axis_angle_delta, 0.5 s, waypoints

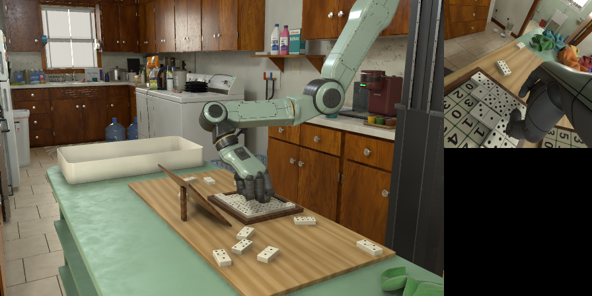R 513 117 57, -12 -7 -99, -44 90 -1, 16, tips 22 31 129, 23 81 130, 8 52 90, -13 48 79. Camera 816 1125 446, -20 -95 -22, -98 21 0

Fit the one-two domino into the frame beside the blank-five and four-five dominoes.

position: 6.9 13.8 -0.7; rotation: 0.33 -0.40 0.85 30.8; thumb: 0.0 0.0 0.0; index: 0.0 0.0 0.0; middle: 0.0 0.0 0.0; ring: 0.0 0.0 0.0
